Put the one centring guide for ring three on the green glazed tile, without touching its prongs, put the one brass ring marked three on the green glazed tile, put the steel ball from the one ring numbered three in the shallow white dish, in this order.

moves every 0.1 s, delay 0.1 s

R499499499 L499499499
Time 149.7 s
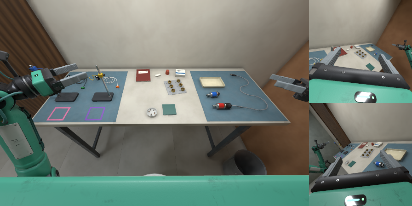C550 R619575344419506558557531576110e638622239 L432563340573507568568482429110e387640261

R496499500499501499500
R490500503498502497493
R482502506497503495500
R475504509495504493492
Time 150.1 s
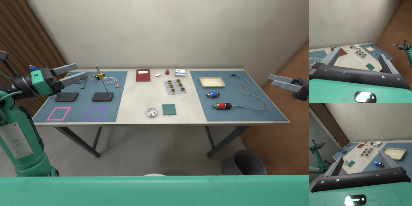C550 R616576346420510560560531574103e639621239 L432562340573507568568482429110e386640261

R467506512494506492500
R460509515493506491491
R455511517493506491500
R453513517493507491492
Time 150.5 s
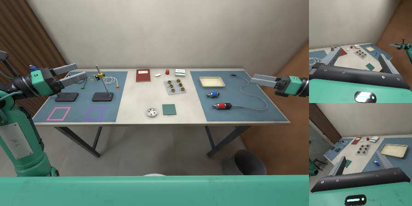C550 R599580353429528565570530565086e645613239 L432562340573507568568482429110e386640261

R454515517493507491500e516472517
R455516516493506491491e514471525
R456518516493506491500e509476533
R456520516493507491492e499490541
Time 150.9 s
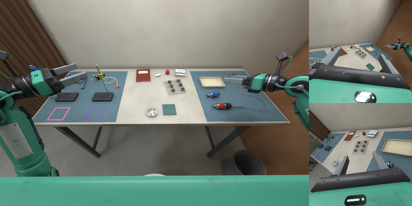C550 R581586360439542567579527556069e650604245 L432562340573507568568482429110e387640261

R457521516493507491500e486507549
R457521516493506491491
R457523516493506491500
R457523516493506491492
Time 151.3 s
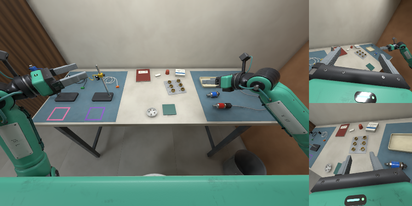C550 R562596368452556567587521545052e645605265 L432562340573507568568482429110e386640261

R457524515493506490500
R459525514493507490495
R462524513493507491500
R466522512493506491500
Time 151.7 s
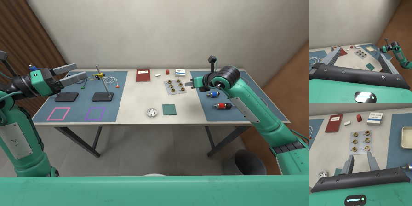C550 R542608375469571564594511533039e624615290 L432562340573507568568482429110e387640261

R472519510493506491500
R478516507493506492500
R484511505494505493500
R490507503496503495500
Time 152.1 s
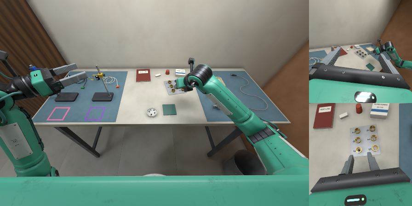C550 R531615379484580558597502524039e610616302 L432562340573507568568482429110e387640261

R495504501498502497500
hold
hold
R501499499
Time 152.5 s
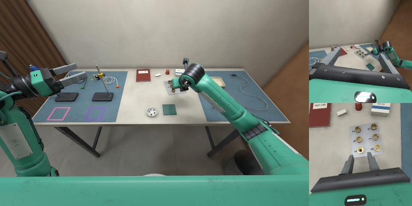C550 R530616379487581557597500522039e608615304 L432562340573507568568482429110e387640261

hold
hold
R501498499
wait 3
R500503502
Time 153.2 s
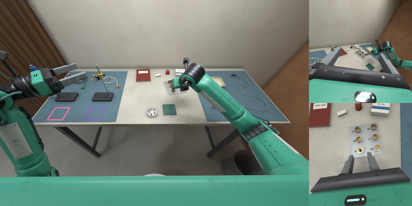C550 R530616379487581557597500522039e608615304 L432562340573507568568482429110e387640261

R498507507
R497510511
R496512514
R496512513
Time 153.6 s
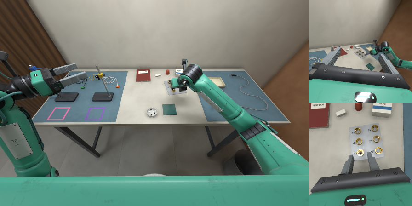C550 R529620383487581557597500522039e607616304 L432562340573507568568482429110e387640261

R497512511
R498512507
R499512504500500500500
R500510502
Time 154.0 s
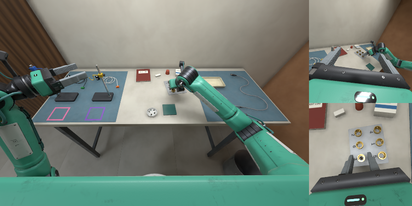C550 R527625388487581557597500522039e604617305 L432562340573507568568482429110e387640261

R500508500
R500505499
R501503499
R501501499
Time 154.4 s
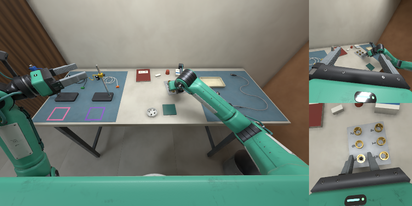C550 R527629388487581557597500522039e604618304 L432562340573507568568482429110e387640261

hold
R500499499500500500483
hold
hold
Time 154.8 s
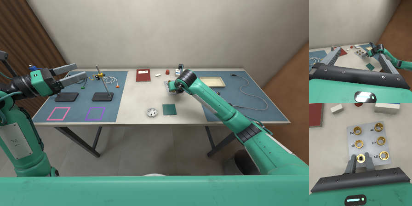C550 R527629388487582556597500522025e604618304 L432562340573507568568482429110e387640261

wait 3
R501495499
R501489499
R500482498
R499478495500499500500
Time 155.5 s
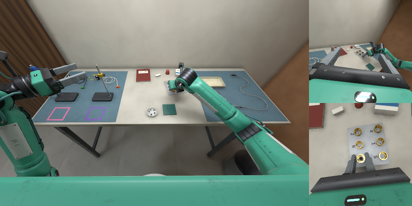C550 R528626388487582556597500522025e604618304 L432562340573507568568482429110e387640261

R496479484500498500500
R494483472500497500500
R493490461500497500500
R492496455500497500500
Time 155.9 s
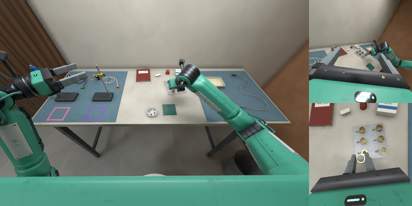C550 R525618377485581556597500526025e606616304 L432562339573507568568482429110e387640261

R490500453499497500500
R490501454499498500500e510498494
R492504458499498500500e512496495
R493507464499497500500
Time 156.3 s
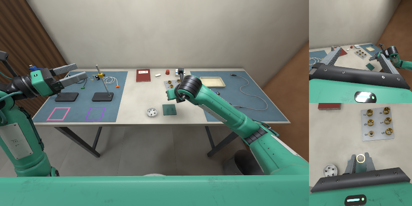C550 R522619360483581556596500529025e609618301 L432563340573507568568482429110e387640261

R494511472499497500500
R496511480500497500500
R498510486500497500500
R499506492499498500500
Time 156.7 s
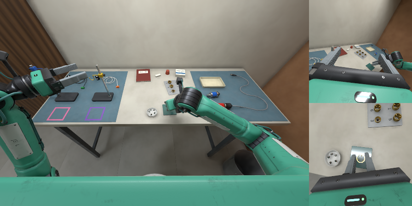C550 R520623349481582554594500533025e611619298 L432563340573507568568482429110e387640261

R499503496
hold
hold
hold
R501503499
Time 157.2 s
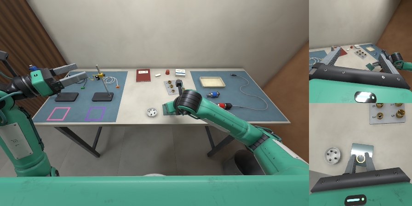C550 R519625348480582553594500534025e612620296 L432563340573507568568482429110e387640261

R502508498
R502509498
R501508499
R500506499
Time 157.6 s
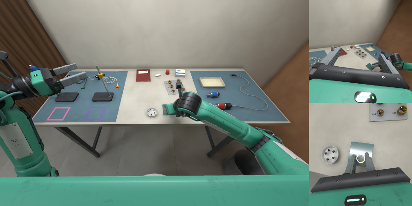C550 R520628348480582553594500534025e613621294 L432562340573507568568482429110e387640261

R500504499501500500510
R501501499
hold
hold
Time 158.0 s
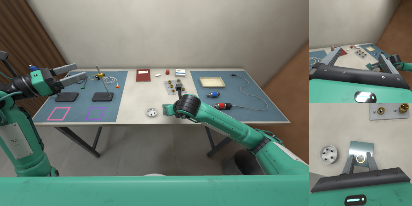C550 R520630348480582554594500534035e613622294 L432563340573507568568482429110e387640261

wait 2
R500493499
R500486500
R501478505
R503474512500502500500
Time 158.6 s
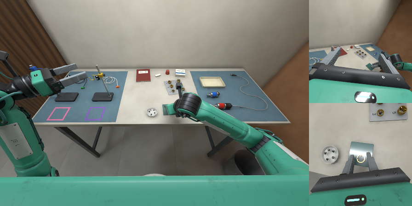C550 R520627348480582554594500534035e612621295 L432563340573507568568482429110e387640261

R507480527500503500500
R510489541500503500500
R512495548500503500500
R512498549501503500500
